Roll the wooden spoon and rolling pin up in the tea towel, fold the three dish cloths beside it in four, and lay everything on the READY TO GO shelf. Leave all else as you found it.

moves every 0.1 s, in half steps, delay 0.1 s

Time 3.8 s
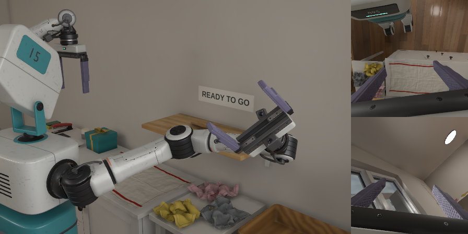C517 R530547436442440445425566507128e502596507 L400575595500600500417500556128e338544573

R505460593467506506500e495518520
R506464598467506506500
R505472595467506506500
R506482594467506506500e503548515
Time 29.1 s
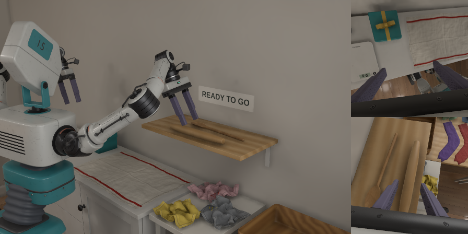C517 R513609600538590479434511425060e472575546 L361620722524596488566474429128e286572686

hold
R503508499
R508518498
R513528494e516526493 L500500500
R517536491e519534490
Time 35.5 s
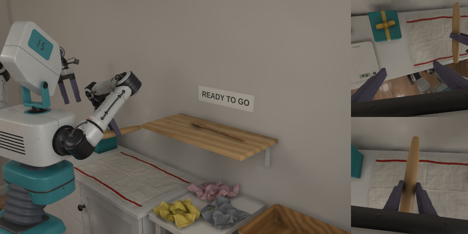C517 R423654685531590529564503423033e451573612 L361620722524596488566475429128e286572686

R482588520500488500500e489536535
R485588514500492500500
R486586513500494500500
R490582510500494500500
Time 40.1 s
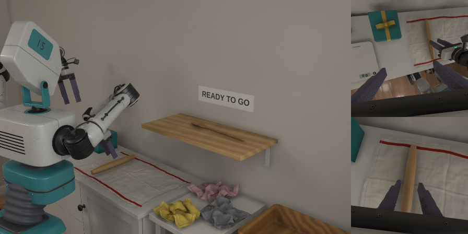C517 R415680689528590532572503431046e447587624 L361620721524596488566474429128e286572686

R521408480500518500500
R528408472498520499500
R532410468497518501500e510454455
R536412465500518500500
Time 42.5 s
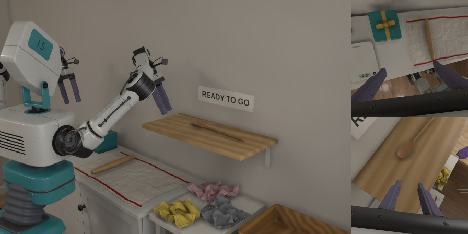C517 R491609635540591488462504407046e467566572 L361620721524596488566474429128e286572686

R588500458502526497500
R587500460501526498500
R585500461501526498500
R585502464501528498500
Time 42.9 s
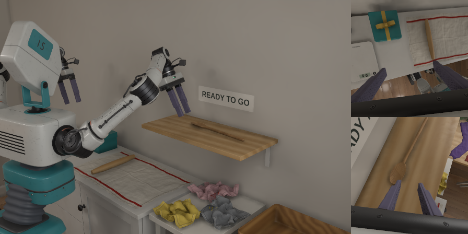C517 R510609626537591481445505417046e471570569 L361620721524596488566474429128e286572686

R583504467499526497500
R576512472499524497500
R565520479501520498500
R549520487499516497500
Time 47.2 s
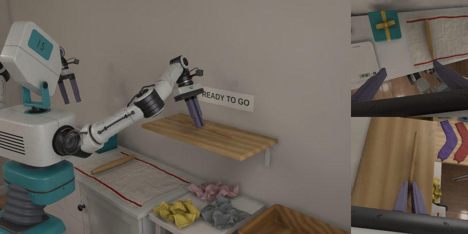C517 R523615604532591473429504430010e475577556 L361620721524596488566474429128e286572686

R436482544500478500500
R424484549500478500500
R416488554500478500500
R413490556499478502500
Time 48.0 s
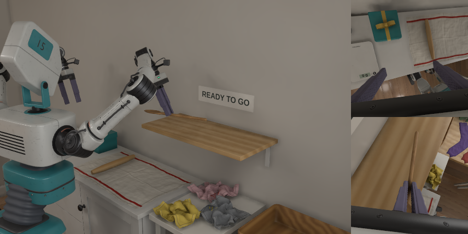C517 R490608626540590485455505411010e468567564 L361620721524596488566474429128e286573686

R416500558499476502500e474480541
R421502558500472500500e475482539
R422508557502468501500e476486537
R419514557499466502500e475488539
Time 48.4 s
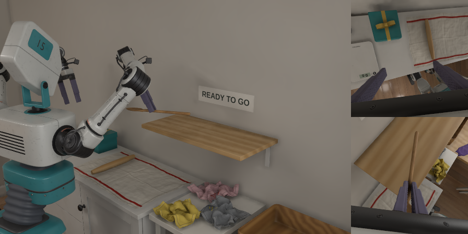C517 R471608639543590492472504404010e462562574 L361620722524596488566474429128e286572686

R418518559499466502500
R418522559500468500500
R421528558500468500500
R423530558499466502500
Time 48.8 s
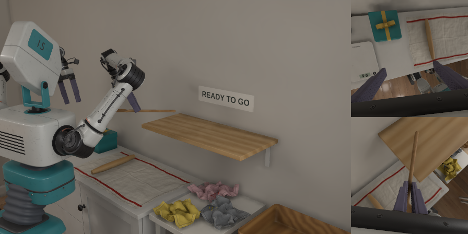C517 R453612652543590502497503400010e457559584 L361620722524596488566474429128e286572686

R426532557501466503500
R429536556501466503500
R434538555500466500500
R440540553500468500500e476508542
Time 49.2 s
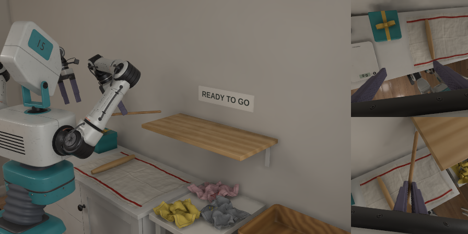C517 R437619665541591512522503403010e452560595 L361620721524596488566475429128e286572686

R445544552500472500500
R448550551500476500500
R451562550500478500500
R453572547500478500500
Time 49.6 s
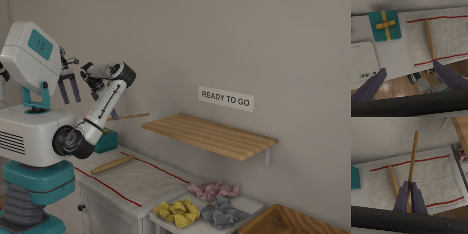C517 R424629676538590520543502410010e446563605 L361620721524596488566475429128e286572686

R455580543500478500500
R456584541500478500500
R460586537500478500500
R468588532500478500500
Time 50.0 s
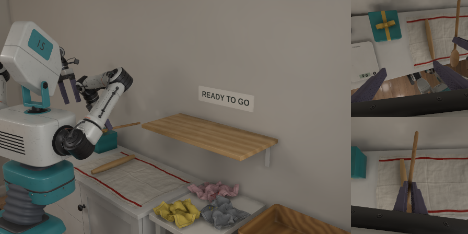C517 R414647686535590525557501418010e442570616 L361620721524596488566475429128e286572686

R473588526501482503500
R478588522501486503500
R481588517500488500500e485536531
R485588514500492500500
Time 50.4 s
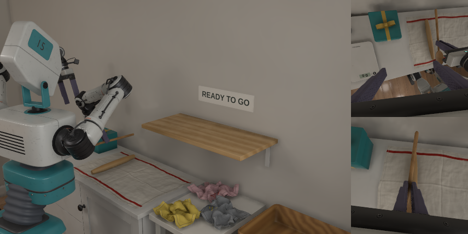C517 R408666692530591529568501426010e440580624 L361620721524596488566475429128e286572686

R489582512502494501500
R492574507502494501500
R495556504
R496538502500498500500
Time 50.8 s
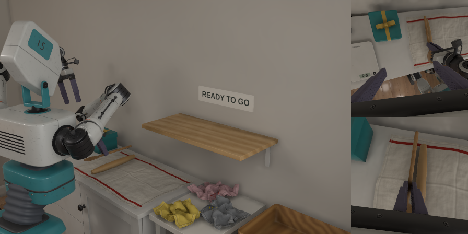C517 R406684695529591531572501430010e437588630 L361620722524596488566474429128e286572686

R499518502
R500504500
hold
hold
hold
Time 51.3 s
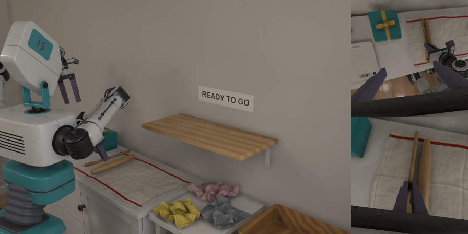C517 R405689695528591531572501431010e436591632 L361620721524596488566474429128e286572686

R500500500
R500504500
R500506500
R500508500
R500510500
R500510500
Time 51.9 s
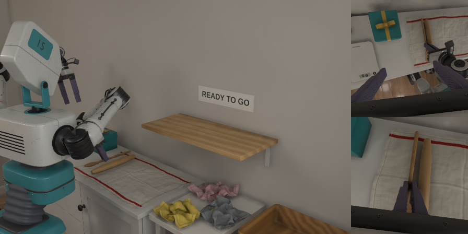C517 R405691695528591531572501431010e436592632 L361620721524596488566474429128e286572686

R500510500
R500512500
R500512500
R500510500
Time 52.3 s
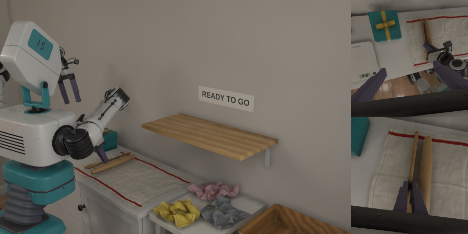C517 R405693695528591531572501431010e436594633 L361620721524596488566474429128e286572686

R498510499
R498510499
R500510500
R500512500
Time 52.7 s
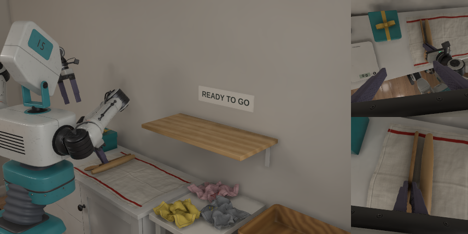C517 R405696695528591531572501431010e435595633 L361620721524596488566474429128e286572686

R501510498
R501508498
R500508500
R500508500
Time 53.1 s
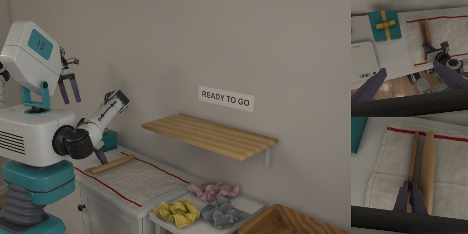C517 R405697695528591532572501431010e435596634 L361620721524596488566474429128e286572686

R500500500
hold
hold
hold
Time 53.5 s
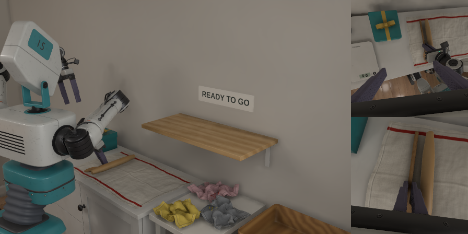C517 R405697695528591531572501431010e435596634 L361620721524596488566474429128e286572686

hold
hold
R500500500500500500510
hold
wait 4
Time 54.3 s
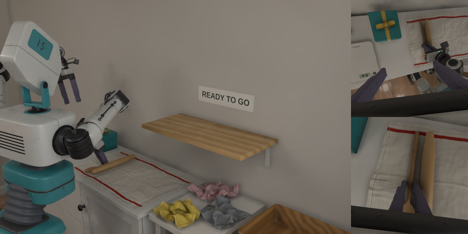C517 R405697695528591531572501431020e435596634 L361620721524596488566474429128e286572686

hold
hold
Re504506500
Re523530499
Re534554501
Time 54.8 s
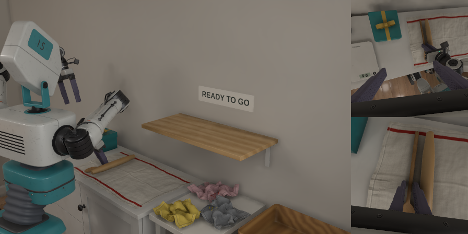C517 R405697695528591531572501431020e435597634 L361620721524596488566474429128e286572686

Re538564498
Re532566497
Re529566494
Re522570494 L500500500500500500460
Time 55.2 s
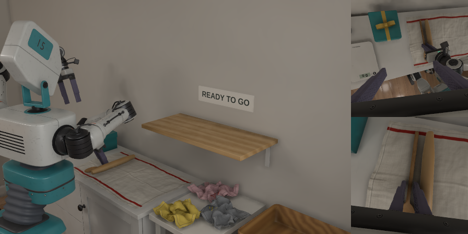C517 R405697695528591531572501431020e443609633 L361620721524596488566474429128e286572686

R498490499e515548495 L507504504500500500460e503500499
R498474496 L517510510500500500460
R494462494 L531522515
R491460492500498500500 L544534520502500501500e535518523
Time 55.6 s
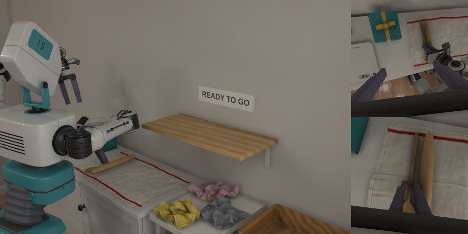C517 R405695695528591531572501431020e447618632 L363621722524596488566474429128e288572687

R488468493498496499500 L556544523506498501460e541522526
R485480494497496501500 L566552522511496501460e545514519
R482490499497494501500 L572558516512496502460e549506512
R480494502497492501500 L575562510512498502460
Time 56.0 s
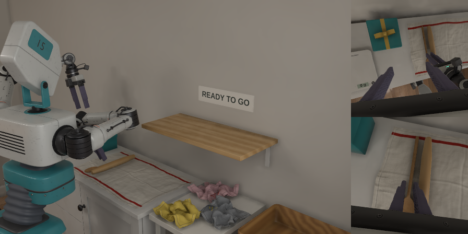C517 R402688693528591531574501433020e446615632 L375630727523597492567478429088e297576691

R475496507496492502500 L574564508513498501473
R474496508496494502500 L571566504513496501500
R474498508497494501500 L566568501513496501500
R474500508499494502500 L561570502512496502500
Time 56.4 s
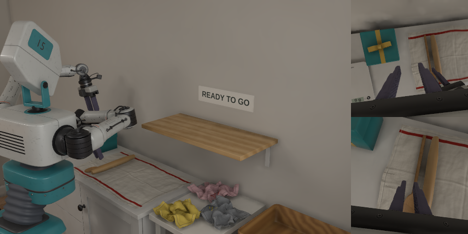C517 R397687694525592530577500437020e443614634 L391644728521598501569486429048e310578694

R473500507499494502500 L554572503512496502500
R474502506 L548574504511498501500
R473506503500498500500 L541576505509500500500e540538511
R473510503 L536580505506500501500
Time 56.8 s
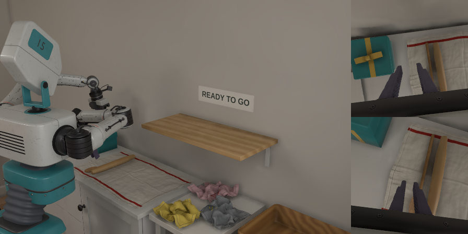C517 R391687696523593530580500440020e439615636 L403660729519598510571494430040e321582695

R471514502 L535586504504500500500
R471518502 L533588503504500500500
R472520500 L528584504506500501500
R474518501 L521576503506500501500e526550508
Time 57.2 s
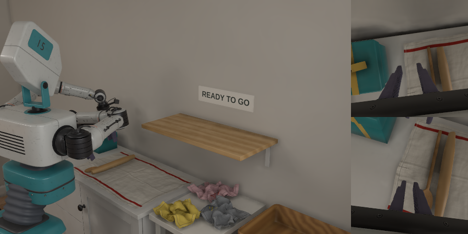C517 R385690697523593530580500440020e433617638 L411679730517598514571497429040e331592696

R478514501 L515562502
R484512500 L508546502503500499500
R491508500 L504526500503500499500
hold
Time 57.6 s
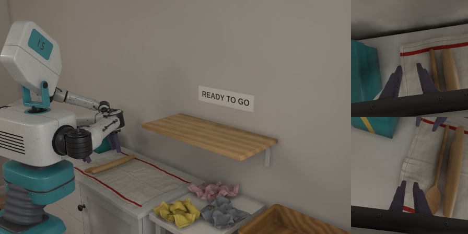C517 R380693697523593530580500440020e429619639 L414693730517597517571500429040e336601697

hold
L499500502
R500500500500500500520
R500502500 L500502500
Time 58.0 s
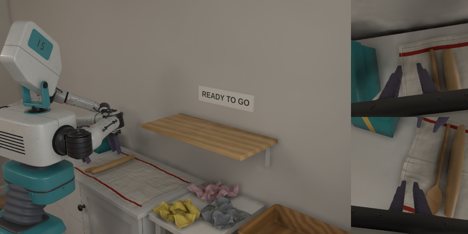C517 R380693697523593530580500440020e429619639 L414694730517597517571500429040e336601697

R500504500 L500504500
R500506500 L500508500
R499510502 L500510500
R499512502499500502500 L500510500
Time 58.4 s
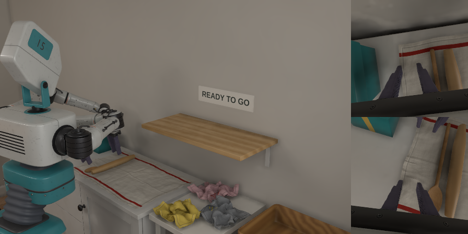C517 R380695697523592530580500440040e429619639 L414695730517597517571500429040e336602698

R500510500 L499510502
R500508500 L499510502
R500508500 L500508500
hold
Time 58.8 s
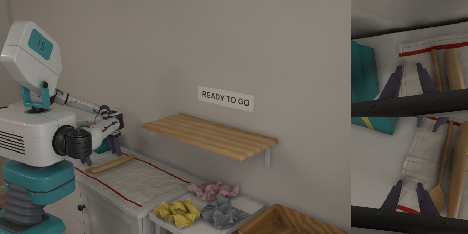C517 R380697697522593530580500440040e429621639 L414697730517597517571500429040e336603698

L500502500
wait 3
R500502500 L500502500
R500504500 L500504500
R500506500 L500506500
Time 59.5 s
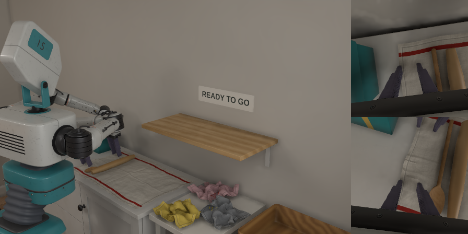C517 R380697697522593530580500440040e429621639 L414698730517597517571500429040e336604698

R500506500 L498506499
L498508499
hold
hold
R500506500498500499497 L500508500500500500497
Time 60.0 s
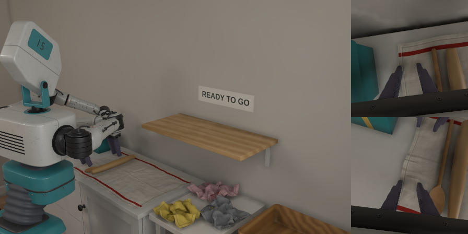C517 R380698697522593530580500440040e429621639 L414698730517597518571500429040e337604698

hold
hold
hold
L498506499498500499497
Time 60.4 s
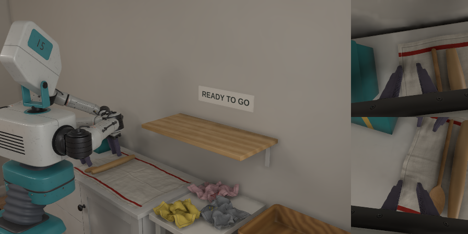C517 R380698697522593530580500440037e428621639 L414698730517597518571500429038e337604698

R500506500498500499497
L500508500499500502497
R501506498500500500497
L499508497500500500497
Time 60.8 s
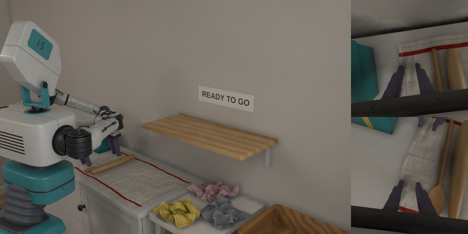C517 R380698697523593530580500440031e428621639 L414698730517597518571501430033e337604698

R503506499497500501497
L498508499498500499497
R502506501498500499497
L500508500499500502497
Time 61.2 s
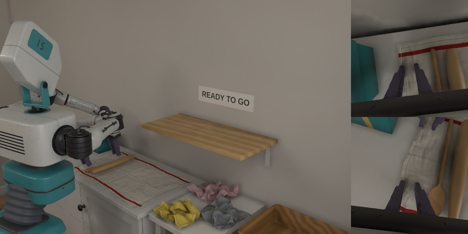C517 R380698697522593530580500440026e429621639 L414698730518597518571500430027e336604698

R501508498500500500497
L499508497500502500497
R503506499498500499497
L498508499497500501497
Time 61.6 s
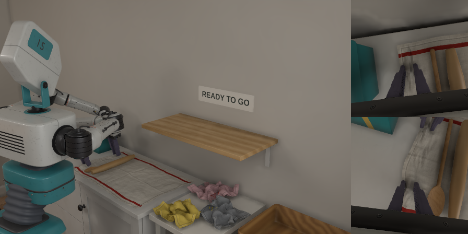C517 R380698697522593530580501440020e429621639 L414698730517597518571501429021e337604698

R500508500498500499497
L500508500500500500497
R503506499500500500497 L500508500500500500500
L500508500500500500497
